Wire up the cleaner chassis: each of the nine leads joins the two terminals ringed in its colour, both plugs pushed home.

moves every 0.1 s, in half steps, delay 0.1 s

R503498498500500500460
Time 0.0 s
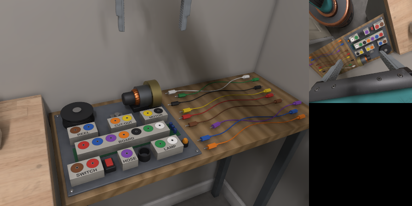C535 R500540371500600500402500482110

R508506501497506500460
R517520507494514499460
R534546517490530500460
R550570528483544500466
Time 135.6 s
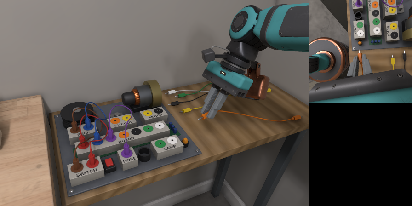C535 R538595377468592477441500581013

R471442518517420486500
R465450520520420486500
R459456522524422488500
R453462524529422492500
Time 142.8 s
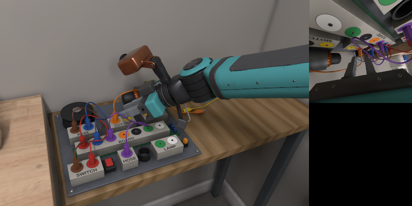C535 R485600384421559518477500403024

R592486530496444449500
R595496543498444442500
R595498548504444440500
R596498552510444441500
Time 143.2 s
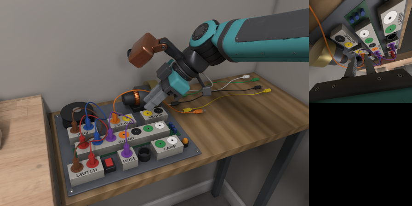C535 R501597389440580494511501401024

R594498553517444441500
R591500553520444442500
R588500551525446443500
R585500550529448445500
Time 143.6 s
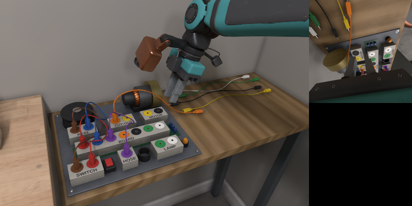C535 R517598398474596488544501410024

R581502548536448447500
R575504543540450449500
R561508538542454453500
R549510531541460461500
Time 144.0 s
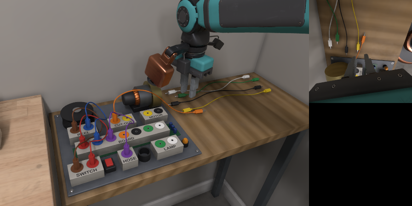C535 R531598406506600506569500428024

R535512522534470471500
R524514513523478481500
R512514506514488488500
hold
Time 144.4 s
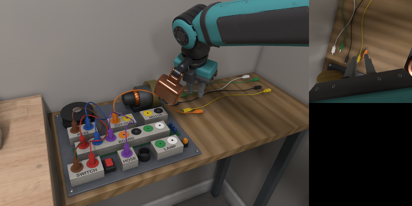C535 R537601410520594527581500441024

hold
R502498499
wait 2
R505502497501510502507
R509506496501520504500
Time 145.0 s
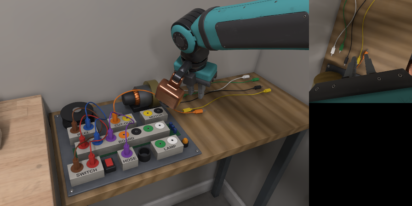C535 R537602410521593528581499442024

R514512495497532507500
R515518494495538506500
R517530493495542506500
R517542493495540506500
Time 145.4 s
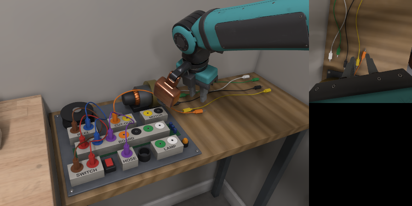C535 R539605410523595523569501427031

R511550495496528505500
R507554495
R502546499
R502530499
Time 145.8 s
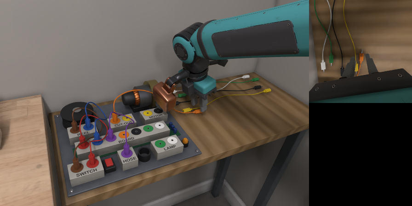C535 R541614409524596517556501417031

R502514499
hold
hold
hold
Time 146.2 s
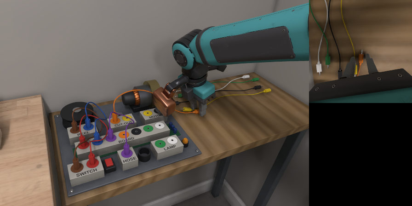C535 R541617409524596517557501418031

R502498499500500500470
hold
hold
hold
hold
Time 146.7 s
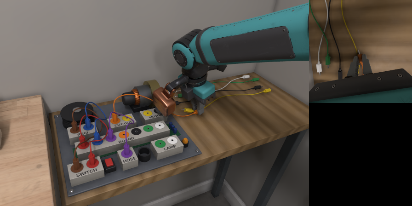C535 R541617409524596517557501418013

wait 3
R501474494
R502450489
R503426473
R507422461
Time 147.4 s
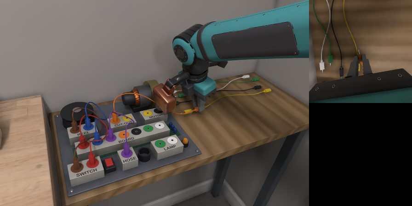C535 R541612408524596517557501418013

R507436461
R505456469
R503480483
hold
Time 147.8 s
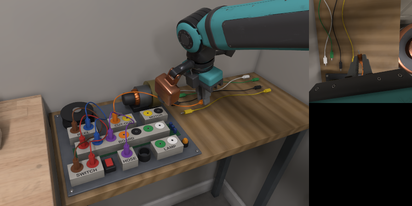C535 R542602402524596517557501418013

hold
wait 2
R497486490494504509500
R492472481486508522500
R483454466476518542500
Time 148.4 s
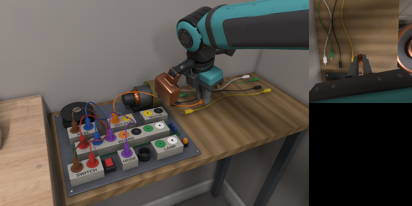C535 R541601401523596516556501417013

R475444454469524556500
R462440443466532566500
R453446440468536569500
R440458437472540571500
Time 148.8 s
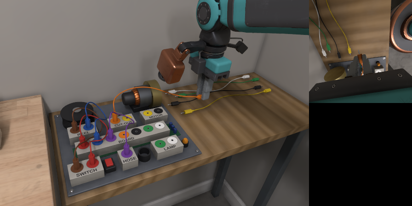C535 R537593394495600499544501410013

R434468434477544571500
R424480431483548569500
R416486430489552567500
R408492436495556565500
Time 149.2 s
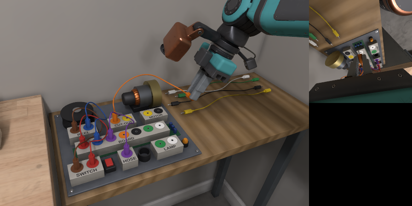C535 R524587382449586493516501401013

R405492442502560562500
R402492455507564559500
R402490466511566551500
R415492477512558541500
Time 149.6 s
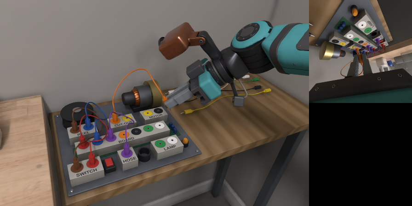C535 R509586374425565513484501401013

R429494487511548529500
R441494493512540524500
R445498495511536519500
R458508496509526516500
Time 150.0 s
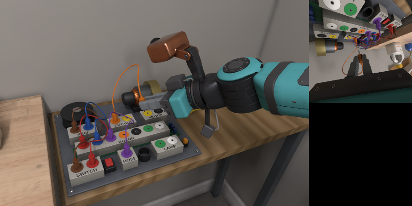C535 R495584371421546541454501411013

R470516496505514511500
R480522499504506509500
R480522499505504507500
R480522499506504508500
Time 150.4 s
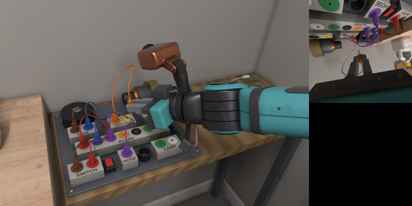C535 R488587371424538552444500417013

R480522499505504507500
R484528502505504507500
R488542501503504505500
R494552502
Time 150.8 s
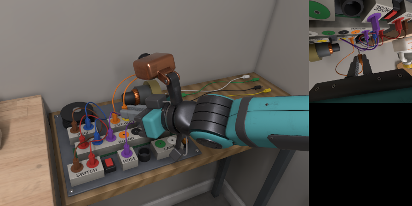C535 R485591371424534555442500419013

R498554501
R502544499
R502530499
R502518499
